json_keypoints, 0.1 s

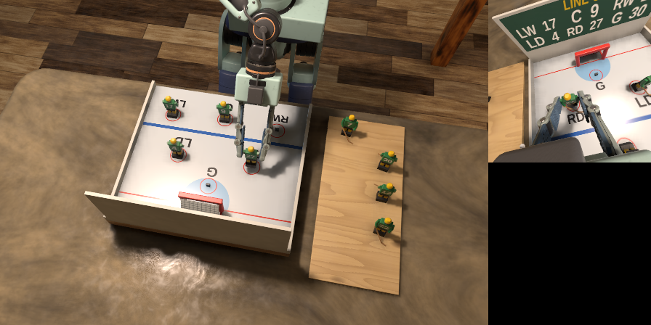R 508 48 108, 59 1 -80, 2 -100 0, 40. Camera 970 152 992, -43 -12 -90, -21 98 -3
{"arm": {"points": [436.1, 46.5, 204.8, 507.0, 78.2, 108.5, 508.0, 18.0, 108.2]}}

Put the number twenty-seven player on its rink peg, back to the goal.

{"arm": {"points": [435.7, 46.9, 198.6, 507.1, 59.7, 102.4, 507.5, 38.3, 102.3]}}
